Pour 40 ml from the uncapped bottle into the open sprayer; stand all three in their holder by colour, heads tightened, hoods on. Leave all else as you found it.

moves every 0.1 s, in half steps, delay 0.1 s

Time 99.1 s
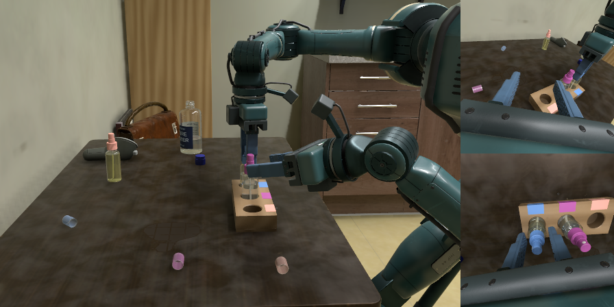C517 R508574481500600500518500402042e533515551 L512558433424526559561499579058e612584374

hold
R500496500
R500486500
R498470502500498502520
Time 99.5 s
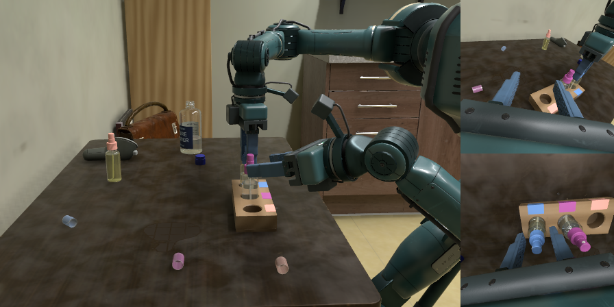C517 R508574481500600500518500402042e533515551 L512558433424526559561499579058e612584374

R491450505501488506500
R477436511502472512500
R460434518507450521500e508462511
R445444524511430531500e510468515
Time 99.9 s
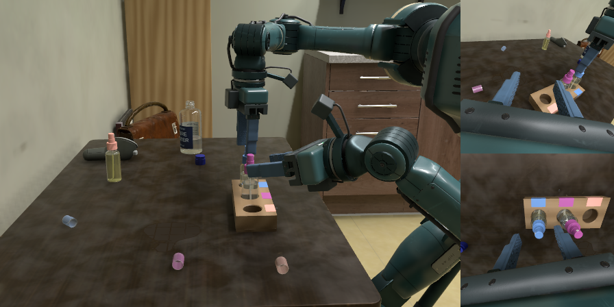C517 R506565482496600500527502404061e534511552 L512558433424526559561499579058e612584374

R432458530518414538500e516476526
R424476533524404541500e519486532
R422488534532404542500
R422498534541406543500
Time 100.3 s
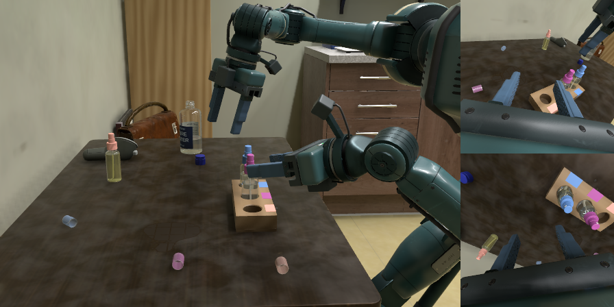C517 R490555489466594502577529443062e537506558 L512558433424526559561499579058e612584374

R424504533547410544500
R422510534553412545500
R424516535561420544500
R424520535567424543500e510504515
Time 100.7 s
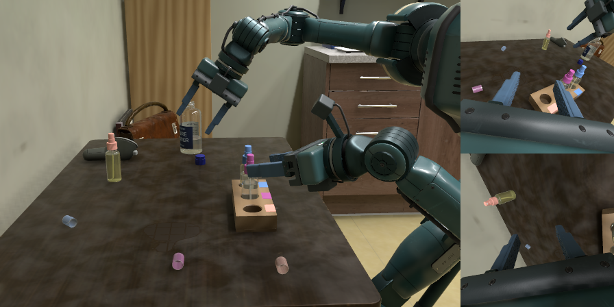C517 R476556495441581501581559503062e540507562 L512558433424526559561499579058e612584374

R424526533573430542500
R424532533577436545500
R426542535581442545500
R430550532583450543500
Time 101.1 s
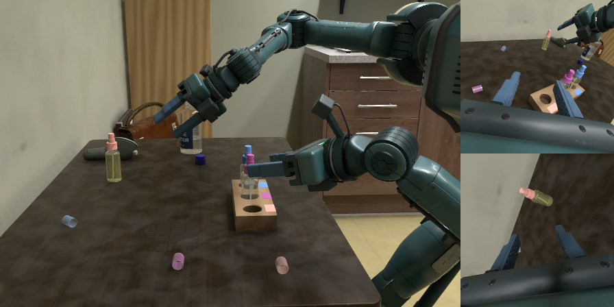C517 R460561503419558502544558569062e541509565 L512558433424526559561499579058e612584374

R434558530581458541500e480530475
R445560524570468534500
R460550518552478527500
R477536511533488517500
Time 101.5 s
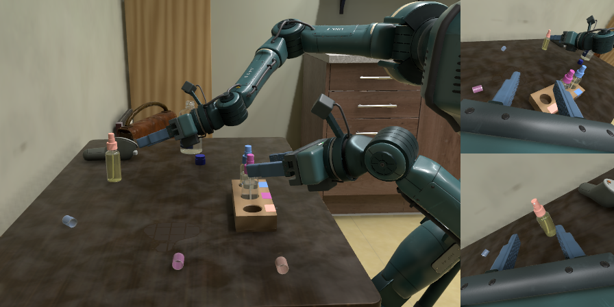C517 R447572509406533500506515599062e538515561 L512558433424526559561499579058e612583374

R489518506515494508500
hold
hold
hold
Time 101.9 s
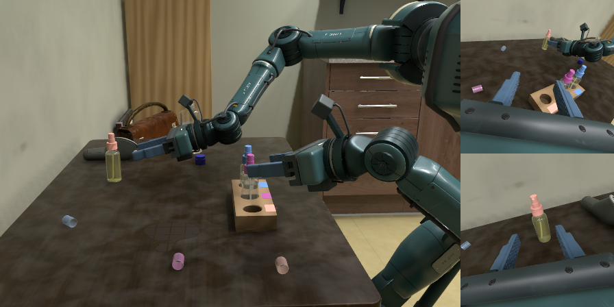C517 R444576511403526499499500600062e537519558 L512558433424526559561499579058e612583374

hold
hold
hold
hold
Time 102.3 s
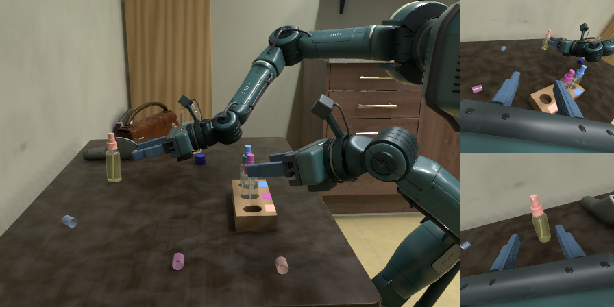C517 R444576511403526499499500600062e537519558 L512558433424526559561499579058e612583374

hold
hold
hold
hold
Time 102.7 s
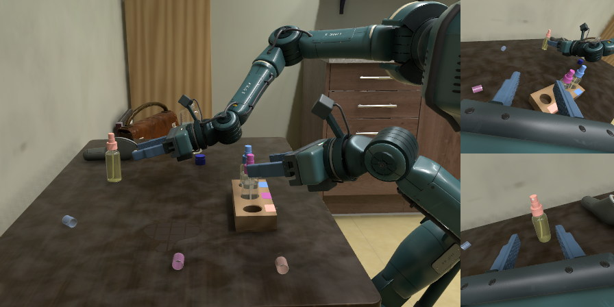C517 R444576511403526499499500600062e537519558 L512558433424526559561499579058e612583374

hold
hold
hold
hold
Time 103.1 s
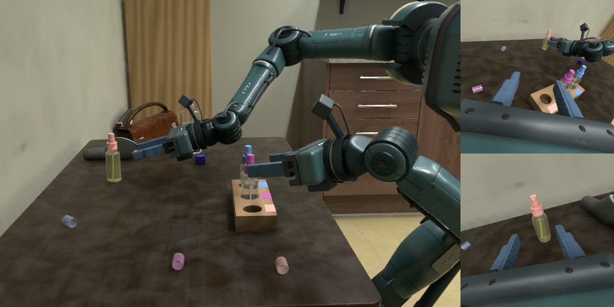C517 R444576511403526499499500600062e537519558 L512558433424526559561499579058e612583374

hold
hold
hold
hold
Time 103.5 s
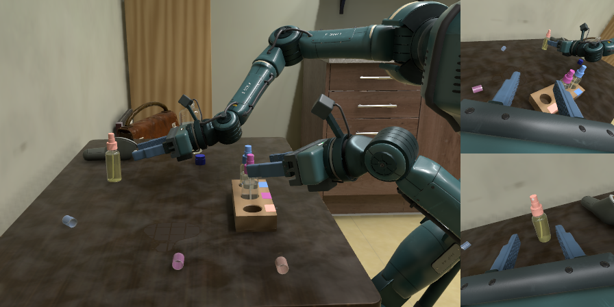C517 R444576511403526499499500600062e537519558 L512558433424526559561499579058e612583374

hold
hold
hold
hold
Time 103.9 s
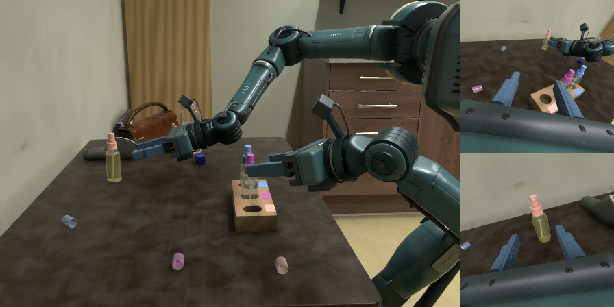C517 R444576511403526499499500600062e537519558 L512558433424526559561499579058e612583374

hold
hold
hold
hold
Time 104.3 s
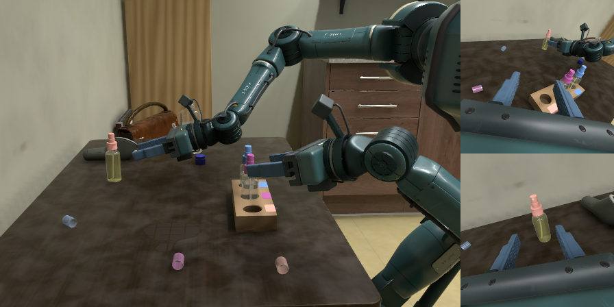C517 R444576511403526499499500600062e537519558 L512558433424526559561499579058e612583374

hold
hold
hold
hold
